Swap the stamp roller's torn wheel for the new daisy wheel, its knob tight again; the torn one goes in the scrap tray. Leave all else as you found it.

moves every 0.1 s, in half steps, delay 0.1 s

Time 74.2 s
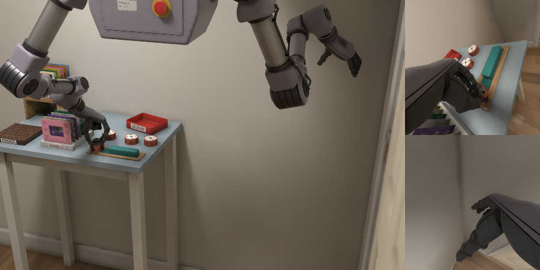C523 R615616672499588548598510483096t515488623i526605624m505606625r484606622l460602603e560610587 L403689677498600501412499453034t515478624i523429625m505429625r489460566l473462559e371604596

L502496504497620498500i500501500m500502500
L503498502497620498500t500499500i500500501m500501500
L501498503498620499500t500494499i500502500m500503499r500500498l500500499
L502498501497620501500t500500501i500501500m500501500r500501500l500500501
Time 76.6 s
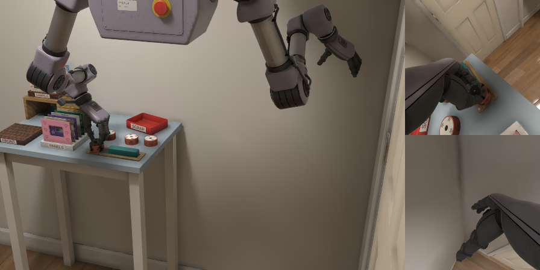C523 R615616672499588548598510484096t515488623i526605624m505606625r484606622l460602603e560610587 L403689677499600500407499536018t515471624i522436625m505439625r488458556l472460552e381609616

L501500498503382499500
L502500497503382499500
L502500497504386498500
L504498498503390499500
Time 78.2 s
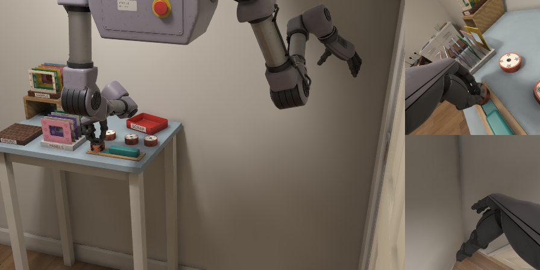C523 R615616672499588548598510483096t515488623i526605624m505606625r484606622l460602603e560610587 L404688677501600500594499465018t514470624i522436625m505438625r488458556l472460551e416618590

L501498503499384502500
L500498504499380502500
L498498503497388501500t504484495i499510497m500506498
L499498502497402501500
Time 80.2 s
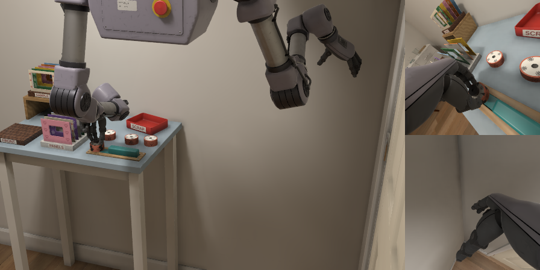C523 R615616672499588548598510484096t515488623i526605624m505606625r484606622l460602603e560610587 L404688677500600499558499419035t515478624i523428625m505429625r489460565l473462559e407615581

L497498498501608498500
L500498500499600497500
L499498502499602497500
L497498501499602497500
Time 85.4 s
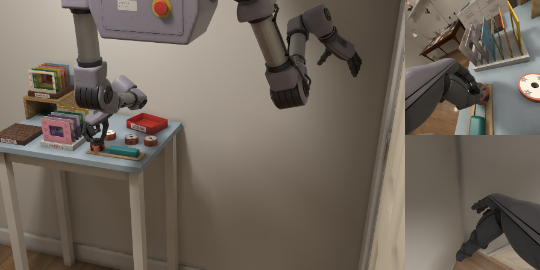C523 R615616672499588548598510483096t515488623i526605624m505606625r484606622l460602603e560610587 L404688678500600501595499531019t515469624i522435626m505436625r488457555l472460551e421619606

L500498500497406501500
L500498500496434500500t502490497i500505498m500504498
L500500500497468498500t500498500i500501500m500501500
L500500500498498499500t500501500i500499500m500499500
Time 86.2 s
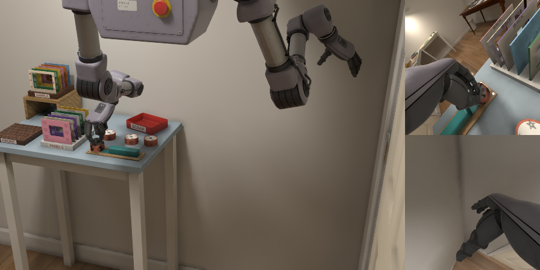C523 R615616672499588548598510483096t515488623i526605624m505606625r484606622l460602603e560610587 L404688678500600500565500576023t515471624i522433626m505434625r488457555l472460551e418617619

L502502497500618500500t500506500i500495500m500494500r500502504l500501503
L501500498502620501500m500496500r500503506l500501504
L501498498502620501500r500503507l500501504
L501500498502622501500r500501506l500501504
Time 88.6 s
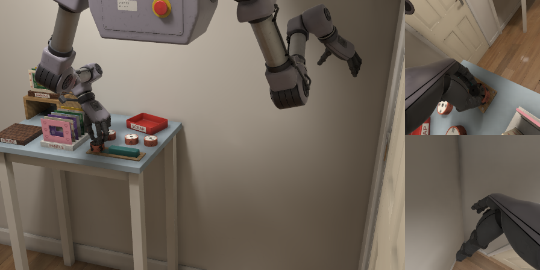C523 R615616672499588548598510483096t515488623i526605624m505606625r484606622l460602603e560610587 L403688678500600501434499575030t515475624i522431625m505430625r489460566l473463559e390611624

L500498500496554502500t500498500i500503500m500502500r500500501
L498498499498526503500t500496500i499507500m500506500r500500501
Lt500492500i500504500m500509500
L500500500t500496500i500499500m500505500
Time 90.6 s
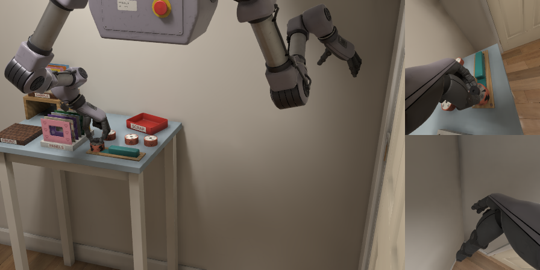C523 R615616672499588548598510484096t515488623i526605624m505606625r484606622l460602603e560610587 L403688677499600499402499478019t515470624i522437625m505437625r488458556l472461551e372605606

L503500499503390499500
L503500499503394499500
L503500499503394499500
L503500499503396502500
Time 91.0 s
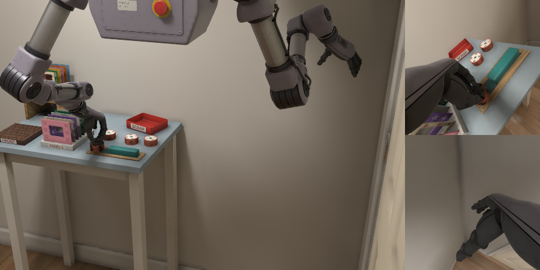C523 R615616672499588548598510484096t515488623i526605624m505606625r484606622l460602603e560610587 L403688677500600499447499415019t515470624i522437625m505437625r488458556l472461551e375605587

L503500499503400502500
L504500500501398503500
L503500502501394503500
L503500502501388503500
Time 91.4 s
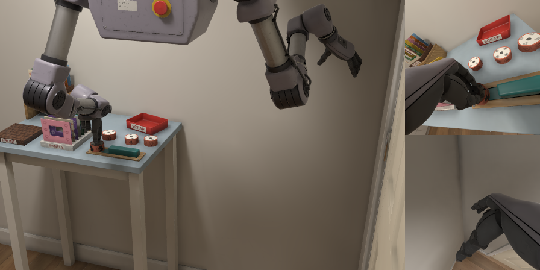C523 R615616672499588548598510483096t515488623i526605624m505606625r484606622l460602603e560610587 L404688677501600499516499401019t514470624i522437625m505436625r488458556l472461551e393611578

L502500501501382503500
L502500501501382503500
L503500502501380503500
L502500501499384502500
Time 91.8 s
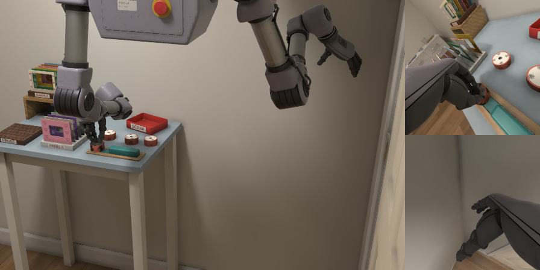C523 R615616672499588548598510483096t515488623i526605624m505606625r484606622l460602603e560610587 L404688677501600500584499445019t514470624i522437625m505436625r488458556l472461551e411616584

L502500501499384502500
L502500501496382502500
L502500501496382502500
L500500500497384501500
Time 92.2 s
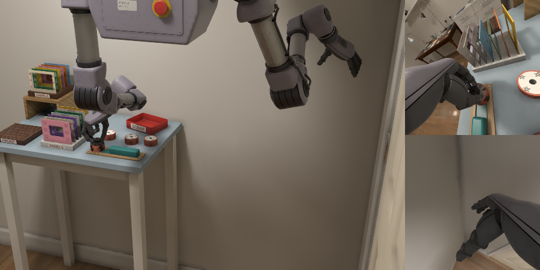C523 R615616672499588548598510483096t515488623i526605624m505606625r484606622l460602603e560610587 L404688678501600501597499525019t515470624i522436625m505436625r488458556l472461551e420619602

L500500500497394501500
L500500500497412501500
L500498500497440501500t502492498i500505499m500504499
Lt501500500i500500501m500501500
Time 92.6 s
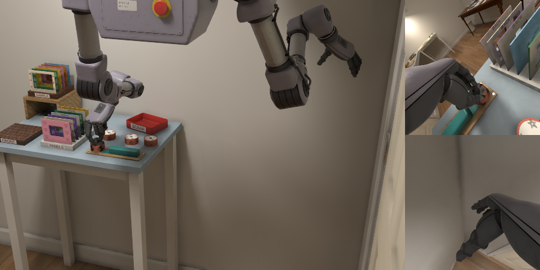C523 R615616672499588548598510483096t515488623i526605624m505606625r484606622l460602603e560610587 L404688678499600501558500581019t515470624i522436625m505436625r488458556l472461551e418617620

L500500500498502499500t500501500i500499500m500499500
L502500501498522499500
L502502501500550500500t500500499i500499499m500499499
L502502501501586498500t500501500i500499500m500499500
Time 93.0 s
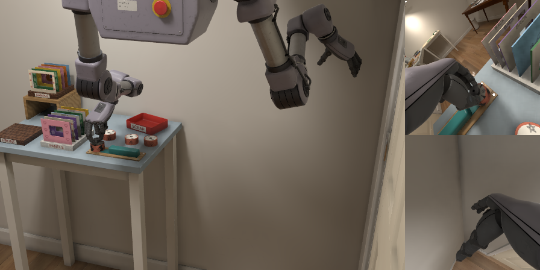C523 R615616672499588548598510483096t515488623i526605624m505606625r484606622l460602603e560610587 L404688678500600500562500579022t515472624i522435625m505435626r488458556l472461551e418617621

L502502497500610500500t500505500i500495500m500495500
L502500497502618501500t500506500i501494500m500493500r500502505l500501504
L501500498502622501500m500495500r500501505l500502505
L499500497502622501500t500502500i500498500r500500506l500502505
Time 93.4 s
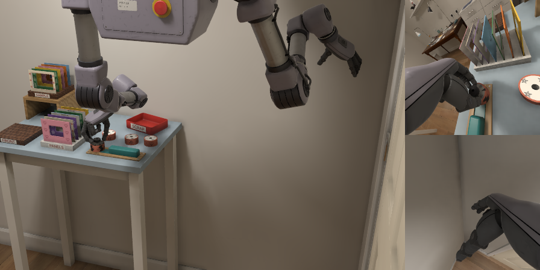C523 R615616672499588548598510483096t515488623i526605624m505606625r484606622l460602603e560610587 L404688678501600500599499514033t515477624i523429625m505429625r488459558l473462554e421619605

L499498497502622501500r500501506l500500504
L499498497502620501500m500501500l500500503
L499498497500622500500
L498500499501620498500r500500501
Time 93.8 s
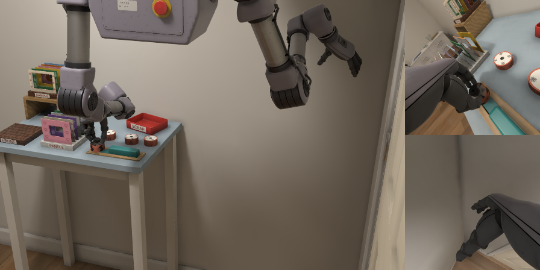C523 R615616672499588548598510484096t515488623i526605624m505606625r484606622l460602603e560610587 L404688677500600499575500434035t515478624i523428625m505428625r489460565l473462559e413617585

L498498499501618498500
L497498498503612499500
L498498499502604497500
L497498501501602498500
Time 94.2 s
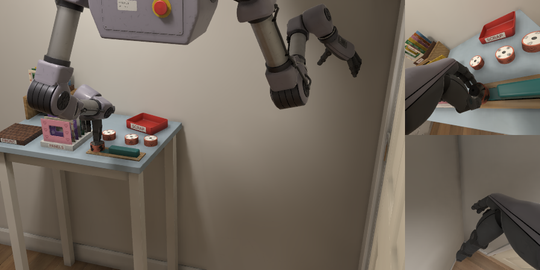C523 R615616672499588548598510484096t515488623i526605624m505606625r484606622l460602603e560610587 L404688677499600499504499400034t515478624i523428625m505429625r489460566l473463559e396612578

L499498502501602498500
L499498502499602497500
L499498502499604497500
L499496502499608497500
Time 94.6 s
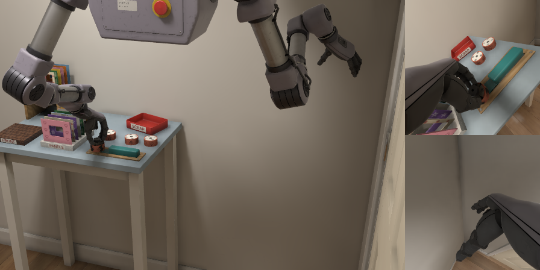C523 R615616672499588548598510483096t515488623i526605624m505606625r484606622l460602603e560610587 L403688677499600500437499423034t515478624i523428625m505429625r489460566l473463559e378606585

L500498500498614499500
L501496503498620499500
L501496503498620496500
L501498503497622498500
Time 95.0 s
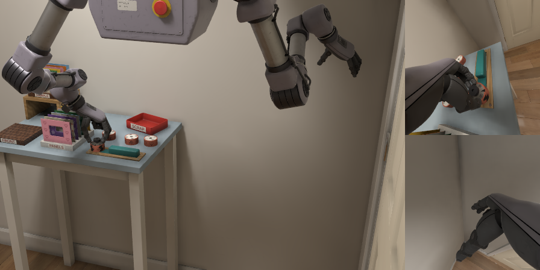C523 R615616672499588548598510483096t515488623i526605624m505606625r484606622l460602603e560610587 L403688677499600501400499493034t515478624i523428625m505429625r489460566l473463559e371604603

L501498503498620499500t501495500i500502500m500502500
L502498501497622501500t500499500i500501500m500501500
L502498501497620501500
L503498499497608501500t500496499i500503499m500503499
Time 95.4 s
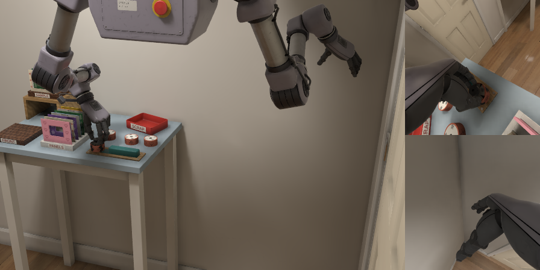C523 R615616672499588548598510483096t515488623i526605624m505606625r484606622l460602603e560610587 L403688677500600502429499570031t515475624i523429625m505430625r489460566l473463559e386610621

L503498502496580502500t500499500i500501500m500501500
L500498500496546502500t500497500i500504500m500504500
Lt500495501i499506501m500507501
L498500499499506502500t500491500i499510500m500507500
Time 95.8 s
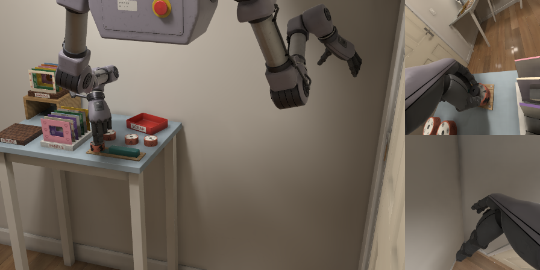C523 R615616672499588548598510483096t515488623i526605624m505606625r484606622l460602603e560610587 L404688678501600500471500596026t515473624i522432625m505433625r489460566l473463559e401613628

Lt500496500i500499500m500505500
L500500500t501496499i500503499m500502499
Lt501490497i500506498m500505498r500500498l500499498
Lt501486495i499509497m500507496r500500497l500500497
Lt501489496i499507498m500506497
Lt501487496i499508498m500507497r500500497l500500498
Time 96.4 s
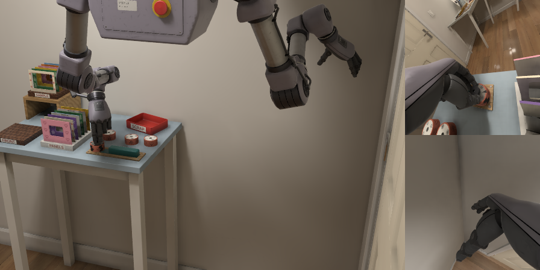C523 R615616672499588548598510483096t515488623i526605624m505606625r484606622l460602603e560610587 L403688678500600500472500596019t515470624i522436625m505437625r489460563l473462557e402613628

L500500500500488500500r500500497l500500498
L500500500500468500500l500500498
L497500501502442501500t502486496r500500497l500499498
L497500501502412501500t502485496m500507498l500499498
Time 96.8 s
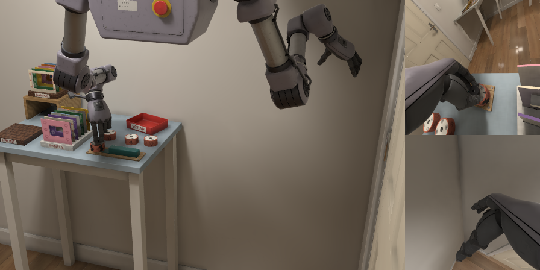C523 R615616672499588548598510483096t515488623i526605624m505606625r484606622l460602603e560610587 L403688677500600500458500591019t514470624i522436625m505437625r489460560l473462554e399613628

L498500499501392498500t503483495i499509497m500508497r500499497l500499498
L498500499501386498500l500499498
L499500497501382498500t503483495
L501500498501382498500r500499499l500499499
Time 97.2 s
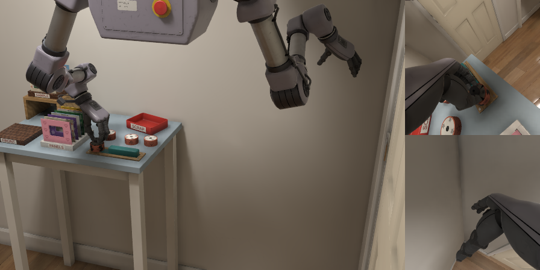C523 R615616672499588548598510484096t515488623i526605624m505606625r484606622l460602603e560610587 L403688678499600500407499538019t514470624i522436625m505438625r488459557l472461552e383609618

L501500498501384498500
L501500498501384498500
L502500497503386499500
L502500497503388499500
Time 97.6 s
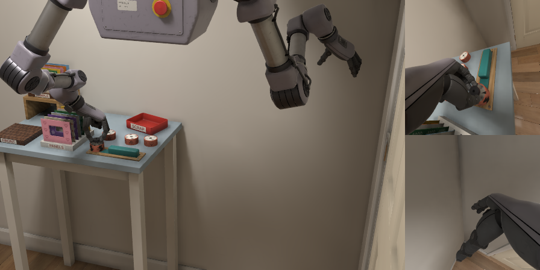C523 R615616672499588548598510484096t515488623i526605624m505606625r484606622l460602603e560610587 L403688677499600499410499457019t514470624i522436625m505438625r488458556l472460551e371604601

L503500499503394499500
L503500499503398499500
L503500499503400502500
L504498500503400502500
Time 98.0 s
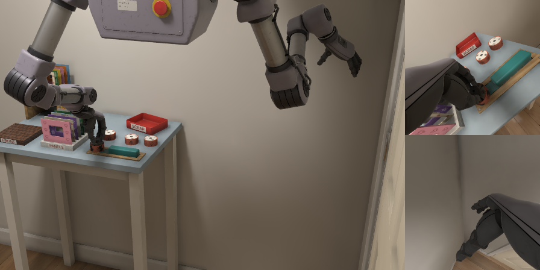C523 R615616672499588548598510484096t515488623i526605624m505606625r484606622l460602603e560610587 L403688677501600499463499407019t514470624i522436625m505438625r488458556l472460551e379607584

L504498500501400503500
L503498502501394503500
L503496502501388503500
L502496501502384501500
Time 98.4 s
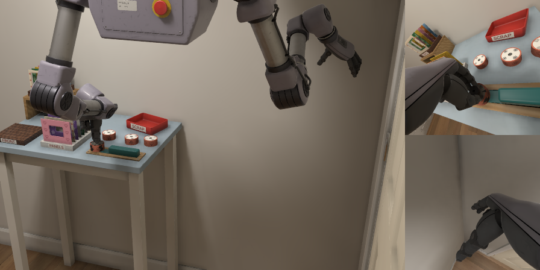C523 R615616672499588548598510483096t515488623i526605624m505606625r484606622l460602603e560610587 L404688677501600499535499406018t514470624i522436625m505438625r488458556l472460551e398612578

L502498501501384503500
L502498501501384503500
L502496504501384503500
L501496503499386502500
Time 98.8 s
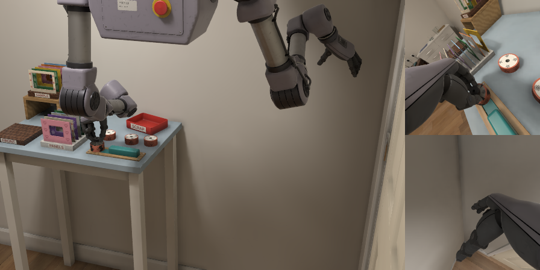C523 R615616672499588548598510483096t515488623i526605624m505606625r484606622l460602603e560610587 L404687677501600501593499462018t515470624i522436625m505438625r488458556l472460551e414617587

L501496503497386501500
L501494503497396501500
L499492502497414501500
L501488498497446501500
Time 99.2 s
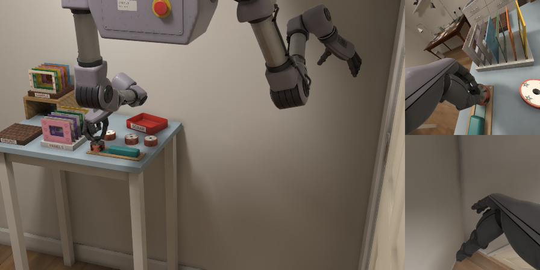C523 R615616672499588548598510483096t515488623i526605624m505606625r484606622l460602603e560610587 L404686678501600501593499536018t515470624i522436625m505438625r488458556l472460551e420619606

L500484500
L500488500
hold
hold
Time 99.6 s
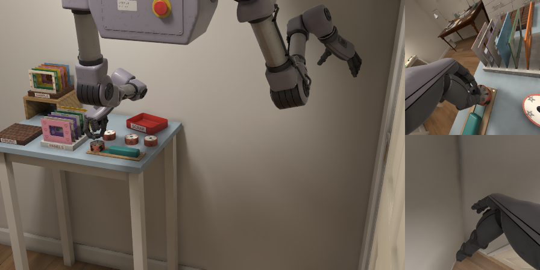C523 R615616672499588548598510483096t515488623i526605624m505606625r484606622l460602603e560610587 L404684678500600500586500551018t515470624i522436625m505438625r488458556l472460551e420619611

hold
hold
L501496506499510502500
L502494515499522502500
L507494530500544500500
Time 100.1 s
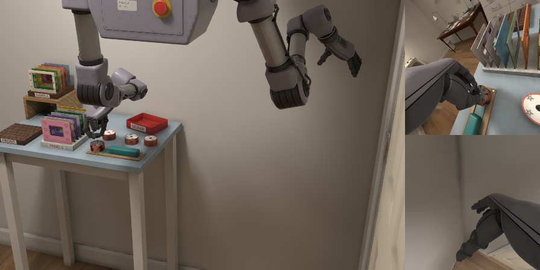C523 R615616672499588548598510483096t515488623i526605624m505606625r484606622l460602603e560610587 L404683679500600500589501546018t515470624i522436625m505438625r488458556l472460551e420619611

L508498545501564498500
L509510557500584500500
L511526563500592500500
L511548551502576501500
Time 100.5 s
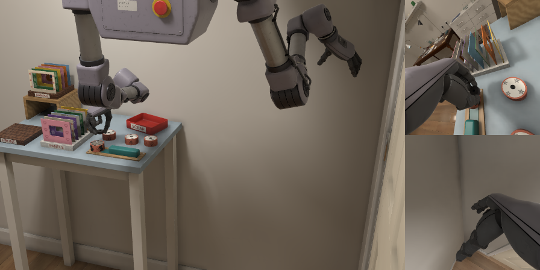C523 R615616672499588548598510483096t515488623i526605624m505606625r484606622l460602603e560610587 L405684689500600499600500499018t515470624i522436625m505438625r488458556l472460551e422619610

L505564529503546499500
L503556514503520499500
L501538506
L500520500
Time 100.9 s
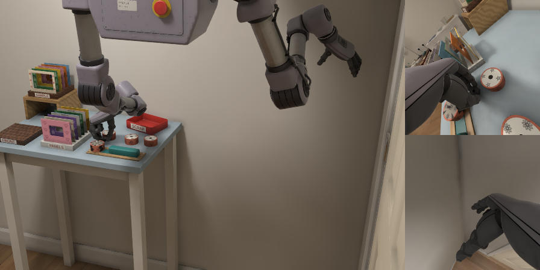C523 R615616672499588548598510483096t515488623i526605624m505606625r484606622l460602603e560610587 L407695694499600500596501471018t515470624i522436625m505438625r488458556l472460551e421619610

L499510497500500500500t502487496i499507498m500506498r500499500
L500504500t501495499i500502499m500502499
Lt500501500i500499500m500499500r500501500
L500502500r500501500
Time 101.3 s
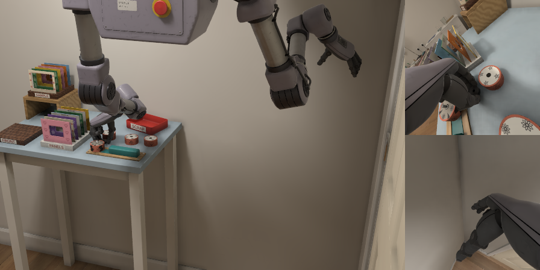C523 R615616672499588548598510483096t515488623i526605624m505606625r484606622l460602603e560610587 L406697694499600500596501471020t515471624i522435625m505437625r488457556l472460551e422619611

Lt500501500
Lt500501500i500499500m500499500
Lt500503500i500497500m500497500
Lt500507500i501494500m500492500r500501503l500501502
